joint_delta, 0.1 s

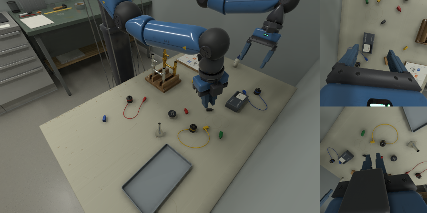R joints -6 45 54 10 -93 30, 694 -107 1069, 8 18 -98, -38 -90 -20, 16. L joints 7 45 57 21 -102 92, 684 210 1100, 2 -35 -94, -100 -7 0, 81. Torso joints 845. Base. Camera 868 -496 1470, -50 45 -74, 67 74 1

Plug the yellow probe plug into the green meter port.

R500498505500498500500 L500498505500498501500 B516504504
